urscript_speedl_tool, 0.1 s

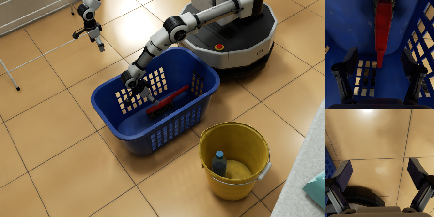R -478 1173 1415, 0 100 0, -57 0 82, 96. L -200 1325 1149, 36 91 20, -57 5 82, 76. Camera 1467, -8 77 63, 99 11 0

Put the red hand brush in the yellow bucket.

speedl(in_tool([0.000, -0.001, 0.000, 0.00, 0.00, 0.00]), a=5) # right
rq_move(0) # right
speedl(in_tool([0.000, -0.001, 0.000, 0.00, 0.00, 0.00]), a=5) # left
rq_move(53) # left
